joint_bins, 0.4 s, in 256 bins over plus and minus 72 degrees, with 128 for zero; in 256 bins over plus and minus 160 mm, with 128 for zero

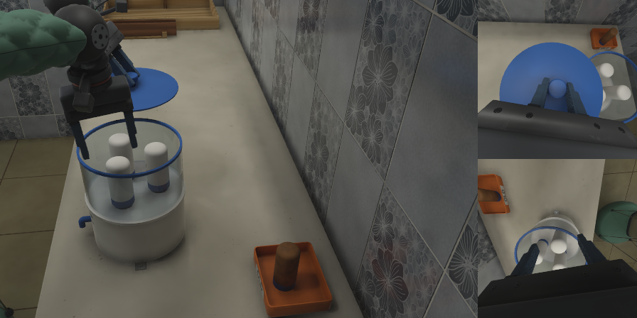R joints -28 134 43 116 -59 77 135, 659 -265 299, 9 -3 -100, -99 -10 -8, 76. L joints 90 30 -62 117 -110 99 59, 714 -10 309, 54 -20 -82, -36 -93 0, 33. Torso joints 481. Base. Camera 702 -983 769, 22 78 -58, 97 -25 3

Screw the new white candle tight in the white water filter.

145 111 117 138 103 130 129 222 130 114 125 121 127 124 124 1 128 128 128 128
